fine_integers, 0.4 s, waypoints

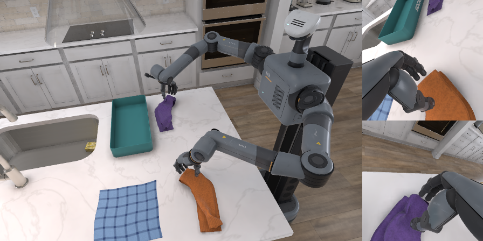R 594 -397 76, 8 8 -99, -68 -72 -11, 50, tips 17 13 124, 27 80 125, 6 80 124, -16 80 121. L 589 209 71, -7 10 -99, -60 79 12, 50, tips 17 -13 123, 27 -80 125, 6 -81 124, -16 -80 121. Base. Camera 715 809 899, -12 -74 -66, -98 20 -5
59381,-39685,7573,-28207,11254,-662,5037,1680,1312,12379,2654,7970,12455,560,8026,12438,-1555,8009,12122,58899,20869,7054,9981,-29406,-1858,5040,1681,-1347,12342,2658,-8017,12467,560,-8058,12421,-1556,-8013,12080,0,0,0

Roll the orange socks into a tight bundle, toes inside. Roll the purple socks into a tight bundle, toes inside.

60103,-38911,3465,-29205,11409,-20,5067,1646,1234,12389,2662,7983,12425,560,8076,12433,-1518,8027,12123,58151,21784,3093,9873,-29860,-144,5037,1680,-1327,12342,2685,-8079,12467,560,-8041,12417,-1509,-8011,12062,0,0,0
